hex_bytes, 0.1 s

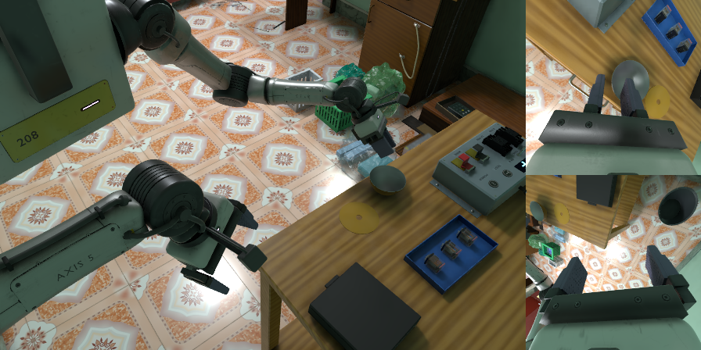R -50 536 327, 39 91 12, -40 29 -87, 94. L 324 762 780, 59 68 -43, -38 -23 -89, 28. Base. Camera 849, 0 74 67, 100 0 0

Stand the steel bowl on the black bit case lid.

8008008008008008000007D3809872800800800B4A800800800
